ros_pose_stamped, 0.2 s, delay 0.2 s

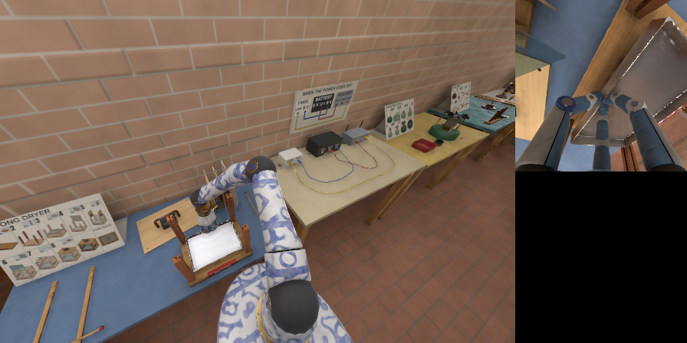R 538 115 805, 2 1 -100, -100 -1 -2, 0, tips 0 -6 146, 4 6 146, -5 6 146. Base. Camera 14 112 1616, 66 -35 -67, -47 -88 0
pose: {position: {x: 0.5380, y: 0.1147, z: 0.8050}, orientation: {x: -0.710, y: 0.704, z: -0.004, w: 0.012}}
gripper: {position: 0.0000}
thumb: {thumb_x: 0.0000, thumb_y: -0.0064, thumb_z: 0.1456}
index: {index_x: 0.0045, index_y: 0.0063, index_z: 0.1456}
middle: {middle_x: -0.0054, middle_y: 0.0062, middle_z: 0.1455}
base: {forward: 0.0000, left: 0.0000, turn_left: 0.000}

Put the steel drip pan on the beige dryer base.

pose: {position: {x: 0.5414, y: 0.1150, z: 0.7742}, orientation: {x: -0.705, y: 0.706, z: 0.043, w: -0.038}}
gripper: {position: 0.0390}
thumb: {thumb_x: 0.0000, thumb_y: 0.0221, thumb_z: 0.1248}
index: {index_x: -0.0262, index_y: -0.0155, index_z: 0.1135}
middle: {middle_x: 0.0266, middle_y: -0.0148, middle_z: 0.1135}
base: {forward: 0.0000, left: -0.0001, turn_left: 0.000}
